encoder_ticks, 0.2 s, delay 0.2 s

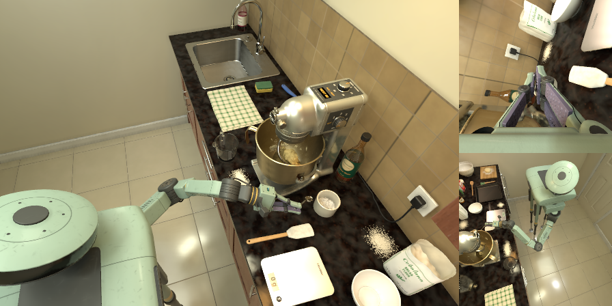R joints 41 71 54 109 129 58 45, 166 -670 158, -42 -88 -24, -24 36 -90, 2. Torso joints 585. Camera -204 -303 1037, 60 -19 -78, -30 -95 0
2519,2852,2665,3293,3519,2709,2562,2,585

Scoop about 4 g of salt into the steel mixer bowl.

2675,2919,2683,3179,3759,2842,2314,0,585
